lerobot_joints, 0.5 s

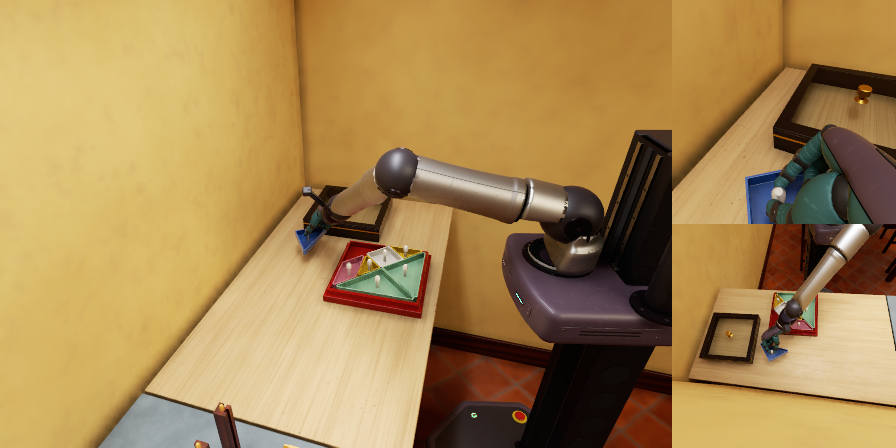R joints 7 79 -42 71 56 2 51, 649 -414 83, 58 -9 -81, -16 -99 0, 4, tips 15 32 125, 16 57 126, 7 45 63, -10 41 57, -21 41 51. Torso joints 756. Base. Camera 479 767 834, 6 -85 -52, -100 -6 -2
{"j1.pos": 6.9, "j2.pos": 78.5, "j3.pos": -42.3, "j4.pos": 70.8, "j5.pos": 56.4, "j6.pos": 2.3, "j7.pos": 51.2, "grip.pos": 4, "thumb_x.pos": 14.6, "thumb_y.pos": 32.0, "thumb_z.pos": 124.6, "index_x.pos": 15.9, "index_y.pos": 56.9, "index_z.pos": 125.7, "middle_x.pos": 6.7, "middle_y.pos": 45.0, "middle_z.pos": 63.1, "ring_x.pos": -9.7, "ring_y.pos": 41.4, "ring_z.pos": 57.0, "little_x.pos": -21.5, "little_y.pos": 40.6, "little_z.pos": 51.3, "t1.pos": 756.5, "forward.pos": 0.0, "left.pos": 0.0, "turn_left.pos": 0.0}

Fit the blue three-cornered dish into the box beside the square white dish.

{"j1.pos": -16.6, "j2.pos": 88.3, "j3.pos": -66.4, "j4.pos": 93.0, "j5.pos": 63.8, "j6.pos": 18.7, "j7.pos": 81.6, "grip.pos": 0, "thumb_x.pos": 16.6, "thumb_y.pos": 41.0, "thumb_z.pos": 121.6, "index_x.pos": 17.3, "index_y.pos": 47.9, "index_z.pos": 122.6, "middle_x.pos": 6.7, "middle_y.pos": 45.4, "middle_z.pos": 62.9, "ring_x.pos": -10.7, "ring_y.pos": 42.3, "ring_z.pos": 56.0, "little_x.pos": -21.4, "little_y.pos": 41.3, "little_z.pos": 51.5, "t1.pos": 756.6, "forward.pos": -0.1, "left.pos": -0.2, "turn_left.pos": 0.0}
